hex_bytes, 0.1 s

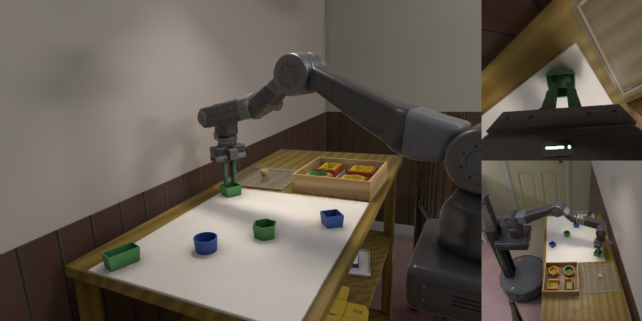R -59 363 1217, 0 100 0, 87 0 49, 18. Base. Camera 1243, -1 24 97, 100 6 0

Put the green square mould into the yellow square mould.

7FF7FB847800800800D5A800800800
